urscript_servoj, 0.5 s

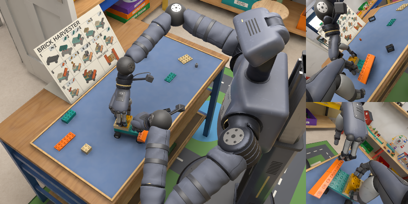R joints 100 21 -109 90 121 -43 -33, 498 48 844, -5 0 -100, 3 100 0, 42, tips 15 17 124, 23 75 125, 6 73 124, -10 42 59, -22 40 53. L joints 60 52 -60 140 57 -80 42, 394 106 865, 0 0 -100, -78 63 0, 47, tips 15 -16 125, 23 -78 126, 6 -79 126, -10 -40 66, -22 -39 59. Torso joints 566. Base. Camera 191 772 1859, 17 -63 -76, -97 -25 0
servoj([1.7390, 0.3630, -1.8982, 1.5753, 2.1160, -0.7486, -0.5726]) # right
rq_move(143) # right
set_thumb([0.015, 0.017, 0.124]) # right
set_index([0.023, 0.075, 0.125]) # right
set_middle([0.006, 0.073, 0.124]) # right
set_ring([-0.010, 0.042, 0.059]) # right
set_little([-0.022, 0.040, 0.053]) # right
servoj([1.0407, 0.9034, -1.0407, 2.4502, 0.9995, -1.3969, 0.7287]) # left
rq_move(129) # left
set_thumb([0.015, -0.016, 0.125]) # left
set_index([0.023, -0.078, 0.126]) # left
set_middle([0.006, -0.079, 0.126]) # left
set_ring([-0.010, -0.040, 0.066]) # left
set_little([-0.022, -0.039, 0.059]) # left
set_torso([0.566])
set_base([0.000, 0.000, 0.0000])

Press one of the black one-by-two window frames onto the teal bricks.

servoj([1.7727, 0.3706, -1.8621, 1.5773, 2.1315, -0.7971, -0.5541]) # right
rq_move(137) # right
set_index([0.024, 0.077, 0.125]) # right
set_middle([0.006, 0.078, 0.125]) # right
set_ring([-0.010, 0.041, 0.064]) # right
set_little([-0.022, 0.040, 0.058]) # right
servoj([1.0801, 0.4319, -1.2213, 2.3086, 0.8514, -1.4907, 0.7519]) # left
rq_move(188) # left
set_thumb([0.016, -0.030, 0.123]) # left
set_index([0.023, -0.066, 0.125]) # left
set_middle([0.006, -0.066, 0.125]) # left
set_ring([-0.010, -0.041, 0.064]) # left
set_little([-0.021, -0.039, 0.058]) # left
set_base([0.000, 0.000, -0.0002])
